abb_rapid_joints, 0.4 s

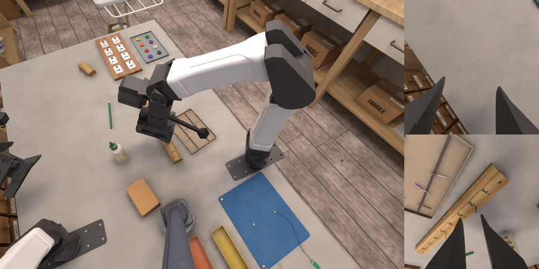R joints 55 -1 117 47 90 -2, 228 -64 67, 16 23 -96, -83 55 -1, 27. L joints -22 -35 139 46 75 111, 320 315 129, 54 -7 -84, -67 -64 -38, 75. Camera -100 -28 628, 45 -21 -87, -42 -91 0
T_ROB_R: MoveAbsJ [54.8,-0.6,117.0,47.4,90.0,-1.6], vmax, fine, tool0;
T_ROB_R: g_MoveTo 27.0;
T_ROB_L: MoveAbsJ [-22.1,-34.9,139.2,46.3,74.7,110.9], vmax, fine, tool0;
T_ROB_L: g_MoveTo 75.0;

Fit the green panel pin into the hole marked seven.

T_ROB_R: MoveAbsJ [54.8,-0.5,117.0,46.7,90.0,-1.6], vmax, fine, tool0;
T_ROB_R: g_MoveTo 22.7;
